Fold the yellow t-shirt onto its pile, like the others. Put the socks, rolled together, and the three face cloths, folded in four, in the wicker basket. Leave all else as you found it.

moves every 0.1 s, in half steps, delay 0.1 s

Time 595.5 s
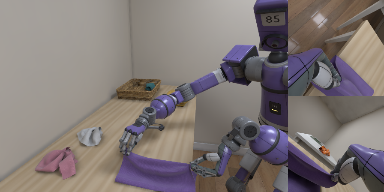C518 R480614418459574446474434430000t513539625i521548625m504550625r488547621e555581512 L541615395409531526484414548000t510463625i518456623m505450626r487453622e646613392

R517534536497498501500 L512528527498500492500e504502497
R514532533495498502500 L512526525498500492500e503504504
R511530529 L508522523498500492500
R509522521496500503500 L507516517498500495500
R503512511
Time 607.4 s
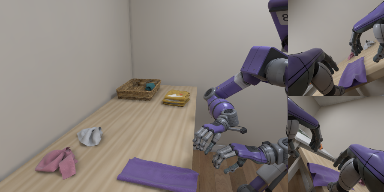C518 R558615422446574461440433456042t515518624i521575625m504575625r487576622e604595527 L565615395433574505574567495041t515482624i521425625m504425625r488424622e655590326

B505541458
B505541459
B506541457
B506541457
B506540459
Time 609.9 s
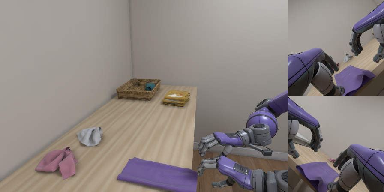C518 R558615409433574495426433494042t515518624i521575625m504575625r487576622e652595474 L550615382446574539560567457041t515482624i521425625m504425625r488424622e591590276

R498510499t500497500i500503500m500503500r500503499 L497508501t500503500i500497500m500497500r500497500
R496518495499500502500t500492500i500508500m500508500r500508499 L496516498501500503500t500508500i500492500m500492500r500492500
R491530495500500504500 L493528501503500504500
R489536496499500506500r500505500 L492534502503500504500
R484540496499500506500 L486536504503500504500
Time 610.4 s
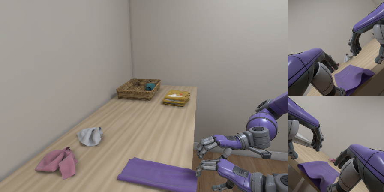C518 R557618408432573495427432494055t515512624i521582625m504582625r487582621e653597473 L549618382445573540559568457054t515488624i521418625m504419625r488418622e592592277

R481542497499500506500 L484536505503500506500
R479540497499500506500 L481536506503500506500
R478538499499500506500e494516481 L481534506504500505500e502514513
R473532503501500507500e489514483 L476532507504500505500e498512517
R470526504501500507500e487514482 L471526511504500505500
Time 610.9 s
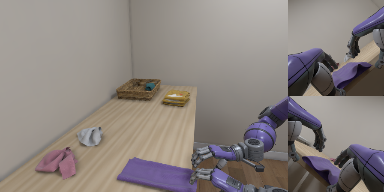C518 R552629408428569494431428495058t515510624i521583625m504583625r487584621e653602467 L545627383441569542556572460057t515489624i521417625m504417625r488416622e594596279

R464518508e483510486 L465516513503500504500
R461506508e476504489 L463506514
R464500508e476500494 L466500511
R475500504e482500495 L475500509
R487500502e492500498 L488500505
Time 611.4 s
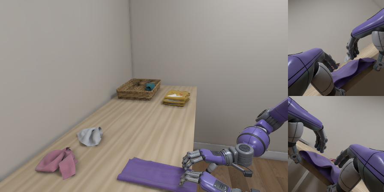C518 R542633409426567494433426495058t515510624i521583625m504583625r487584621e648604464 L536631387440567543554574461057t515489624i521417625m504417625r488416622e592598284

Re498500499
hold
hold
R502500501t500504500i500497500m500497500r500497500 L501500498t500496500i500503500m500503500r500503500
R504500500t500507500i500495500m500495500r500495500 L502500496t500494500i500505500m500505500r500505500
R506500501i500495500m500495500r500495500 L504500497t500494500i500505500
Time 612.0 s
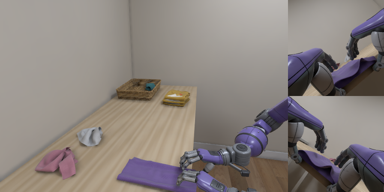C518 R541633410426567494433426495054t515512624i521582625m504582625r487582621e647604464 L535631387440567543554574461054t515488624i521418625m504419625r488418622e591598285

Rt500505500i500495500m500495500r500495500 L504500497t500495500i500505500m500505500r500505500
R504498500t500504500i500495500m500495500r500495500 L504500497t500496500i500505500m500505500r500505500
R504498500i500495500m500495500r500495500 L504500497t500497500i500505500r500505500
R504498500t500503500i500495500m500495500r500495500 L504500497t500497500i500505500m500504500r500506500
R504500500t500503500i500495500m500495500r500495500 L504500497t500496500i500505500m500504500r500506500
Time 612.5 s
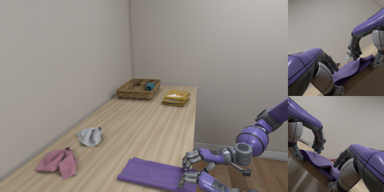C518 R542632410426567494433426495039t515519624i521573625m504574625r487574621e648604464 L536631386440567543554574461039t515481624i521427625m504426625r488426622e592598284

R504500500t500504500i500495500m500495500r500495500 L504500497i500505500m500504500r500506500
R504498500t500504500i500495500m500495500r500495500 L504500497t500496500i500505500m500504500r500506500
R504498502t500504500i500495500m500495500r500495500 L504500497t500496500i500505500m500504500r500506500
R504498500t500504500i500495500m500495500r500495500 L504500497t500496500i500505500m500504500r500506500
R504498500t500504500i500495500m500495500r500495500 L504500497t499496500i500505500m500504500r500506500
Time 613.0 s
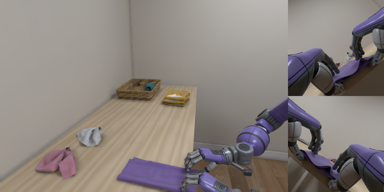C518 R543632410426567494433426495026t515525624i521566625m504566625r487566621e649604465 L537631386440567543554574461027t516475624i521434625m504432625r488435622e592598283

R504498500t500504500i500495500m500495500r500495500 L504500497t499496500i500505500m500504500r500506500
R504500500t500504500i500495500m500495500r500495500 L502500496t500495500i500505500m500504500r500506500
R504500500t500505500i500495500m500495500r500495500 L502500496t500495500i500506500m500505500r500506500
R504498500t500505500i500495500m500495500r500495500 L504500497t500495500i500506500m500505500r500506499
R504498502t500505500i500495500m500495500r500495500 L504500497t500495500i500506500m500505500r500506499
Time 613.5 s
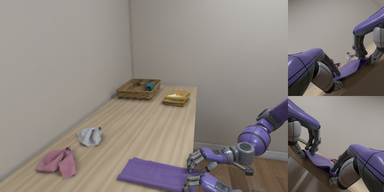C518 R545632410426567494433426495012t515531624i521558625m504558625r487559622e650604465 L537631385440567543554574461013t515469624i521442626m504439625r488445622e593598283

R504500502t500505500i500495500m500495500r500495500 L504500497t500495500i500506500m500505500r500506500
R504500500t500505500i500494500m500495500r500495500 L504500497t500495500i500506499m500505500
Rt500505500i500494500m500495500r500495500 Lt500495500i500507498m500505500r500504500
Rt500506500i500493499m500494500r500495500 Lt500494500m500505500
Rt500507499m500494499r500495500 Lt500493500m500506500
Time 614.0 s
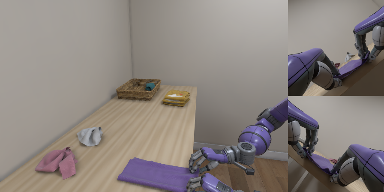C518 R545631410426567494433426495002t515535625i521552626m504552626r487551622e651604465 L538631384440567543554574461001t515464625i521449626m504446626r488452622e593597282

Rt500508499 Lt500497499m500506500
Rt500513496i499493497m501494497 Lt500491498i499504499m501503499
Rt501522492i498488495m501492495 L500502500t501482494i499509497m501505497
Rt502528489i498485494m501489495 Lt502473490i498513495m501507495
Rm501490495 Lt503472489i498515494m501508495
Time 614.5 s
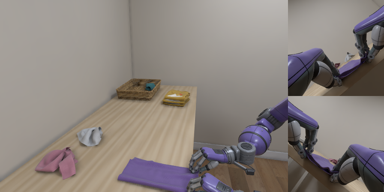C518 R545631410426567494433426495000t515536626i520550625m504551627r487547622e651604465 L538631384440567543554574461000t515464626i522450626m504448627r488453622e593597282

Ri499485494 Lt503472489
hold
Rm501490495
hold
Ri493488495
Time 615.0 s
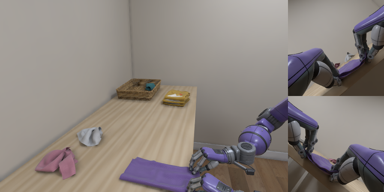C518 R545631410426567494433426495000t516536626i526548625m504551627r487547622e651604465 L538631384440567543554574461000t514463626i520449626m505448626r488453622e593598282

hold
hold
Ri498485494m502490495
hold
hold
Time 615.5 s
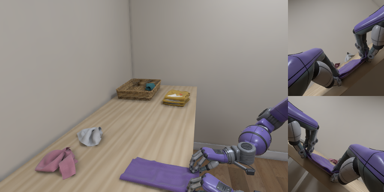C518 R545631410426567494433426495000t513537626i518550625m504550627r487547622e651604465 L538631384440567543554574461000t514463626i520450626m505448626r488453622e593598282

hold
R499492502499500497500 L500490500497500496500
R502478501499500493500 L501476498496500495500
R502458501501500489500 L501458498495500493500
R504446500501500487500e475466529 L504446497492498489500
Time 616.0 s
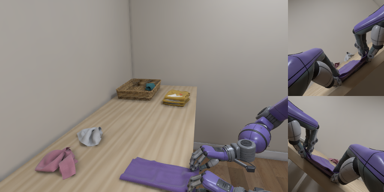C518 R546628410428569494431428495000t513537626i517550625m506550627r487547622e650603467 L539628384441569542556572460000t514462626i520450626m505448626r488453622e592596281

R505440498500502484500e470462529 L504442497493498485500
R505442498498502483500e470464525 L505444498494498485500
R504440500496502482500 L504440497495498484500
R507442499494500481500 L505442498496500482500e468458496
R507442499493500483500 L505442498496500482500
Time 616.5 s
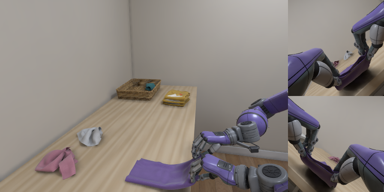C518 R547613409439579494421438497000t513537626i517550625m506550627r487547622e643594473 L540613384451579538566562457000t514462626i520450626m505448626r488453622e586588279

R505442498493502483500 L506440497496498482500
R505442498493502483500 L506442497494498481500
R505440498493500483500 L506440497494498481500
R507440499495500484500e464458512 L505442498495500484500
R507444499496500482500t504527489e463456509 L507444499495500484500e471456507
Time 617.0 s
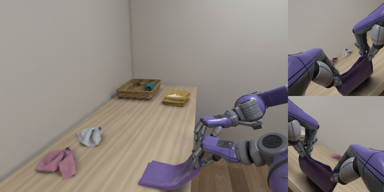C518 R549598409451587489413451501000t513537625i517550625m506550627r487547622e636585476 L543598383464587534575549456000t514462626i520450626m505449625r488453622e578578280

R508442498496500482500e465458506 L508442498495500484500
R508442498495500484500e467460502 L509442496493500483500
R511442497495500484500 L509444496493500483500
R511442497496500482500 L511442497495502484500
R511442497496500482500 L511442497496502482500
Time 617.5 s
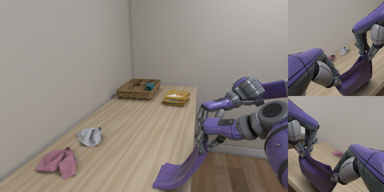C518 R553584408465593485406465503000t513537625i517550625m506550627r487547622e627575478 L545584382477593530582535454000t514462626i520450626m505449625r488453622e572567282

R510444499495500484500 L511444497493500483500
R513442498495498484500 L511444497493500483500
R513444498496498482500 L513446498495502484500
R510456499497498485500 L509456496496502486500
R506468497499500490500 L506468497496500491500
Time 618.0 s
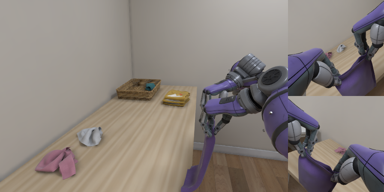C518 R556569407480596482402480503000t513537625i517550625m506550627r487547622e618565477 L549569381492596526585521452000t514462626i520449626m505449625r488453622e567557286

R503482499 L503482499
R502492501
L500500500
hold
hold
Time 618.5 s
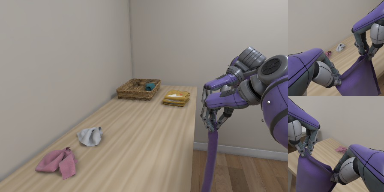C518 R557566407482597481402483503000t513537625i517550625m506550627r487547622e616562476 L550566381495597525586517452000t514462626i520449626m505449625r488453622e566554288

hold
hold
hold
hold
hold
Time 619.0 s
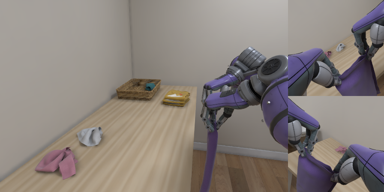C518 R557566407482597481402483503000t513537625i517550625m506550627r487547622e616562476 L550566381495597525586517452000t515462626i520450626m505449625r488453622e566554288

hold
hold
hold
hold
hold
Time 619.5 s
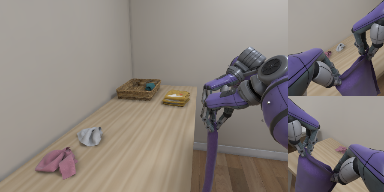C518 R557566407482597481402483503000t513537625i517550625m506550627r487547622e616562476 L550566381495597525586517452000t515462626i520450626m505449625r488453622e566554288

hold
hold
hold
hold
hold
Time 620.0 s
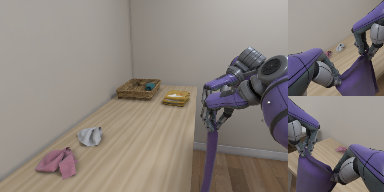C518 R557566407482597481402483503000t513537625i517550625m506550627r487547622e616562476 L550566381495597525586517452000t515462626i520450626m505449625r488453622e566554288

hold
hold
hold
hold
hold
R495510502 L496510500
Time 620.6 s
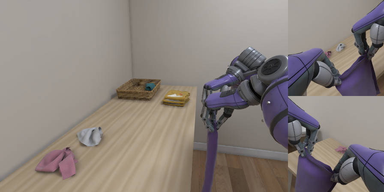C518 R557566407482597481402483503000t513537625i517550625m506550627r487547622e616562476 L550566381495597525586517452000t515462626i520450626m505449625r488453622e566554288

R489522503499500502500 L490522501502500501500
R481534506500500504500e517516507 L482534504503500504500e507516488
R475538509499500506500 L474538506503500504500
R464534512501502507500 L465534510502500505500
R457526513501502507500 L457528513503498506500
